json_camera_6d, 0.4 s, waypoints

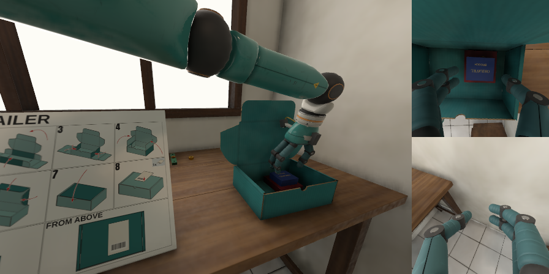R 544 94 63, 56 48 68, 71 16 -69, 30, tips 0 -24 145, 12 23 147, -12 23 147. L 265 90 439, -6 88 48, 97 -6 23, 77, tips 0 48 146, 12 -46 147, -12 -47 147. Base. Head 46 14. Camera 284, 0 -97 -24
{"right": {"position": [0.544, 0.094, 0.063], "rotation": [0.437, -0.865, 0.248, 0.707, 0.159, -0.689], "gripper": 0.030, "thumb": [0.000, -0.024, 0.145], "index": [0.012, 0.023, 0.147], "middle": [-0.012, 0.023, 0.147]}, "left": {"position": [0.265, 0.090, 0.439], "rotation": [-0.235, -0.479, 0.846, 0.970, -0.063, 0.234], "gripper": 0.077, "thumb": [0.000, 0.048, 0.146], "index": [0.012, -0.046, 0.147], "middle": [-0.012, -0.047, 0.147]}, "base": [0.000, 0.000, 0.000], "head": [0.798, 0.245]}

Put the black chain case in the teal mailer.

{"right": {"position": [0.544, 0.094, 0.063], "rotation": [0.436, -0.862, 0.258, 0.710, 0.154, -0.688], "gripper": 0.030, "thumb": [0.000, -0.024, 0.145], "index": [0.012, 0.023, 0.147], "middle": [-0.012, 0.023, 0.147]}, "left": {"position": [0.228, 0.037, 0.407], "rotation": [-0.229, -0.477, 0.848, 0.972, -0.059, 0.230], "gripper": 0.066, "thumb": [0.000, 0.042, 0.146], "index": [0.012, -0.040, 0.147], "middle": [-0.012, -0.041, 0.147]}, "base": [0.000, 0.000, 0.000], "head": [0.795, 0.245]}
